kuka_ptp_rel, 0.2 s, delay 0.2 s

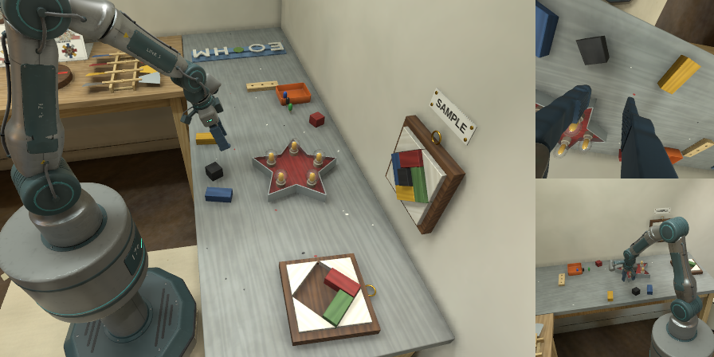R joints -36 15 122 -6 25 31, 444 285 109, 27 14 -95, -20 98 9, 52. Torso joints 82. Base. Camera 526 -620 822, 6 70 -72, 100 -8 0

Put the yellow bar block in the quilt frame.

PTP_REL {A1 -6.91, A2 3.85, A3 -3.37, A4 -9.60, A5 3.08, A6 17.48}
